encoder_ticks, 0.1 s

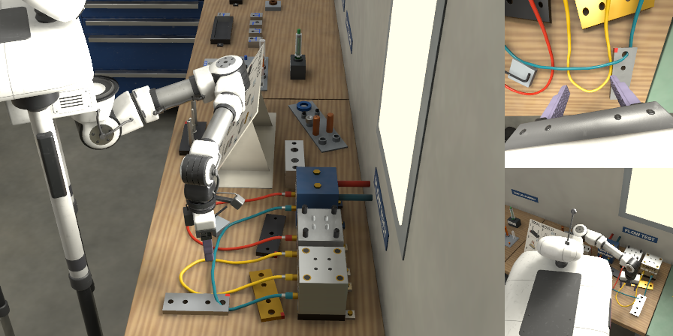R joints -2 104 89 127 81 83 -115, 426 -341 116, 4 -1 -100, -17 -99 0, 76. Torso joints 664. Base. Camera 157 -1522 1230, 25 77 -59, 95 -32 -1
2027,3226,3063,3492,2970,2996,738,76,664,0,0,2048

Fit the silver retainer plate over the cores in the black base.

2133,3194,3112,3427,2991,2984,772,76,664,0,0,2048
